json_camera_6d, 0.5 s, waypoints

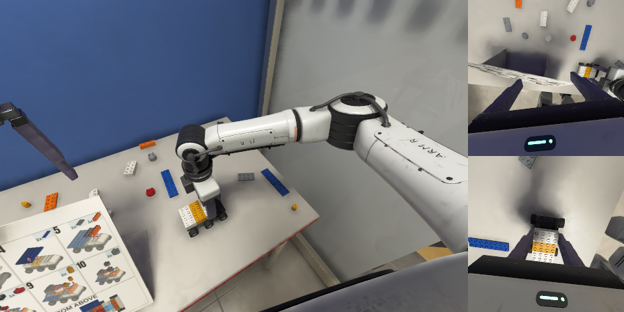R -84 151 558, 0 68 73, 50 63 -59, 63. L -341 64 289, 0 68 73, 71 -52 48, 128. Base. Head -15 47. Camera 566, 0 -68 -73
{"right": {"position": [-0.084, 0.151, 0.558], "rotation": [0.865, -0.365, 0.344, 0.502, 0.633, -0.590], "gripper": 0.063}, "left": {"position": [-0.341, 0.064, 0.289], "rotation": [-0.709, -0.514, 0.483, 0.706, -0.520, 0.481], "gripper": 0.128}, "base": [0.000, 0.000, 0.000], "head": [-0.262, 0.821]}

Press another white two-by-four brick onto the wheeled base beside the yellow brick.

{"right": {"position": [-0.084, 0.164, 0.571], "rotation": [0.861, -0.371, 0.349, 0.509, 0.630, -0.587], "gripper": 0.053}, "left": {"position": [-0.341, 0.064, 0.289], "rotation": [-0.709, -0.514, 0.483, 0.706, -0.520, 0.481], "gripper": 0.128}, "base": [0.000, 0.000, 0.000], "head": [-0.260, 0.821]}
